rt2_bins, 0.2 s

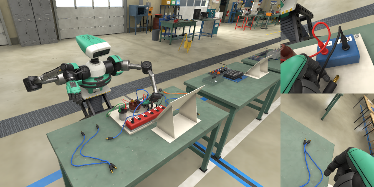R 466 -324 320, 1 1 -100, 99 -14 1, 16, tips 15 25 124, 16 68 125, 6 44 74, -10 40 66, -21 39 60. L 451 299 33, -7 27 -96, 95 31 1, 20, tips 15 -22 124, 15 -71 125, 7 -43 69, -10 -42 62, -22 -40 56. Base. Camera 1429 -644 917, -67 57 -48, 63 77 4

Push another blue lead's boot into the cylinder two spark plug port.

0 128 128 128 128 128 128 215 128 128 128 128 128 128 128 128 128 128 128 128 128 128 128 128 128 128 128 128 128 171 128 129 128 128 125 128 128 128 130 128 128 129 128 128 129 128 128 128
